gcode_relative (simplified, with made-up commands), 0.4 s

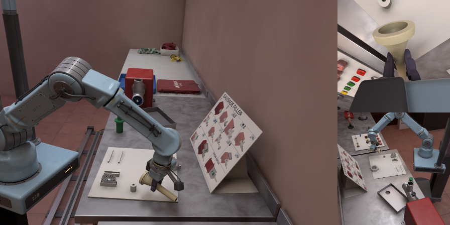R 593 66 893, -18 4 -98, 25 97 -1, 20. Base. Camera 843 -627 1487, -28 88 -39, 94 33 7

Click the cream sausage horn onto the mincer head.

G91 G1 X0.1 Y-0.2 Z12.0 A0.0 B0.0 C0.0 S0.4
